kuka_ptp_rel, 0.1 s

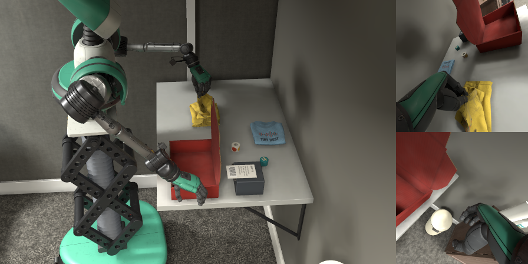R joints 22 123 -70 130 7 -11 98, 286 -458 159, 0 0 -100, 100 -10 0, 50, tips 15 14 125, 21 79 125, 4 79 125, -13 80 121, -28 82 109. L joints 19 50 -23 101 75 -66 -39, 456 235 125, 0 0 -100, -53 85 0, 0, tips 16 -42 124, 22 -52 126, 4 -46 124, -13 -47 122, -27 -49 110. Torso joints 343. Base. Camera 87 -1654 1381, 15 78 -61, 98 -19 0

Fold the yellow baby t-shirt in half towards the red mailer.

R: GRIP(50.3)
L: PTP_REL {A1 1.27, A2 -0.50, A3 -0.74, A4 -1.06, A5 1.17, A6 -1.82, A7 -2.62}
